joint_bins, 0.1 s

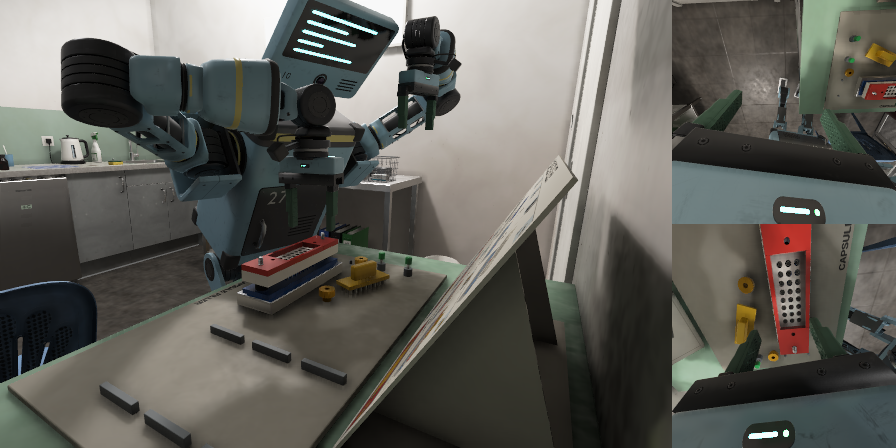R joints 147 49 -104 126 -71 86 -38, 396 -196 130, 1 0 -100, -92 -38 -1, 68. L joints 160 41 -87 109 -50 107 -105, 370 176 323, 0 0 -100, 0 -100 0, 110. Torso joints 379. Base. Camera 898 -627 282, -69 68 -23, 70 71 2

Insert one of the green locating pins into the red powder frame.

124 113 132 119 128 126 108 66 128 128 128 128 128 128 128 255 128 128 128 128
